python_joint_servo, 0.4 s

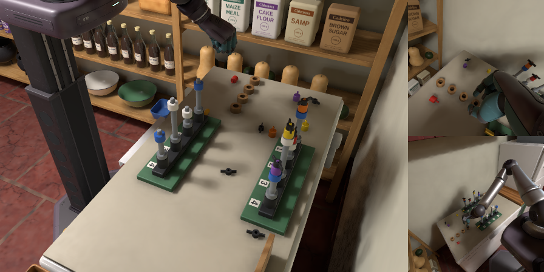R joints 24 76 62 124 39 -53 -59, 432 245 203, -5 26 -96, 99 15 -1, 9, tips 15 30 124, 15 65 126, 6 44 74, -10 40 66, -21 39 60. Torso joints 931. Base. Camera 870 -681 739, -36 66 -66, 88 48 0
arm.servo_j([0.423, 1.329, 1.077, 2.165, 0.680, -0.933, -1.026])
arm.gripper.move(0.009)
arm.move_thumb(0.015, 0.030, 0.124)
arm.move_index(0.015, 0.065, 0.126)
arm.move_middle(0.006, 0.044, 0.074)
arm.move_ring(-0.010, 0.040, 0.066)
arm.move_little(-0.021, 0.039, 0.060)
torso.move(0.931)
base.move(0.000, 0.000, 0.000)

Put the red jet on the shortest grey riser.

arm.servo_j([0.356, 1.680, 1.018, 1.952, 0.299, -0.774, -0.916])
arm.move_thumb(0.015, 0.031, 0.124)
arm.move_index(0.016, 0.065, 0.126)
arm.move_middle(0.006, 0.044, 0.075)
arm.move_ring(-0.010, 0.040, 0.065)
